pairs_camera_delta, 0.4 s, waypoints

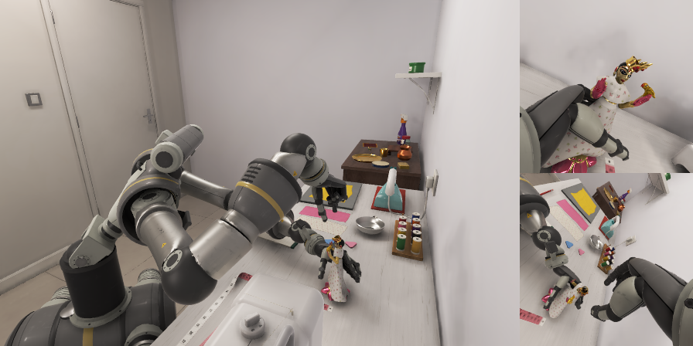R 170 96 684, 22 96 19, 64 -29 71, 26, tips 12 13 105, 12 65 105, 5 37 62, -8 34 55, -18 33 50. L 206 265 733, -9 55 -83, -98 10 18, 77, tips 12 6 104, 18 -81 107, 3 -85 106, -11 -86 102, -23 -85 87. Camera 567, -3 -95 -32

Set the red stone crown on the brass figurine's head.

R: position x=-30 y=-20 z=-18 rotation rx=-4.9 ry=+1.2 rz=-3.1 grip=-1 thumb thumb_x=+0 thumb_y=+0 thumb_z=+0 index index_x=+0 index_y=+0 index_z=+0 middle middle_x=+0 middle_y=+0 middle_z=+0 ring ring_x=+0 ring_y=+0 ring_z=+0 little little_x=+0 little_y=+0 little_z=+0 | L: position x=+0 y=+1 z=+0 grip=+2 thumb thumb_x=+0 thumb_y=+1 thumb_z=+0 index index_x=+0 index_y=-4 index_z=-1 middle middle_x=+0 middle_y=-1 middle_z=+0 ring ring_x=+1 ring_y=+0 ring_z=+0 little little_x=+0 little_y=+1 little_z=+0
